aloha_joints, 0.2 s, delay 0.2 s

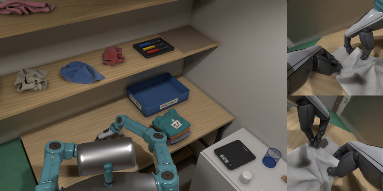R joints 83 12 -83 51 116 -61 -51, 568 -2 17, -19 12 -97, 18 98 9, 30, tips 15 24 124, 21 69 126, 4 69 126. L joints 90 5 -102 102 47 -113 158, 484 29 36, 28 -7 -96, -54 -84 -9, 0, tips 14 -44 124, 24 -45 124, 3 -51 125. Torso joints 263. Base. Camera -462 19 1311, 74 -19 -65, -21 -98 4
[1.574, 0.083, -1.786, 1.776, 0.827, -1.965, 2.751, 0.00, 0.014, -0.044, 0.124, 0.024, -0.045, 0.124, 0.003, -0.051, 0.125, 1.446, 0.218, -1.448, 0.885, 2.017, -1.066, -0.892, 0.31, 0.015, 0.024, 0.124, 0.021, 0.069, 0.126, 0.004, 0.069, 0.126, 0.263, 0.000, 0.000, 0.000]

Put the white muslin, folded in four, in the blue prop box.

[1.577, 0.083, -1.783, 1.780, 0.830, -1.969, 2.750, 0.00, 0.017, -0.058, 0.118, 0.020, -0.037, 0.120, 0.004, -0.045, 0.123, 1.465, 0.221, -1.486, 0.889, 2.054, -1.052, -0.898, 0.16, 0.015, 0.030, 0.124, 0.021, 0.060, 0.126, 0.004, 0.059, 0.126, 0.263, 0.000, 0.000, 0.000]
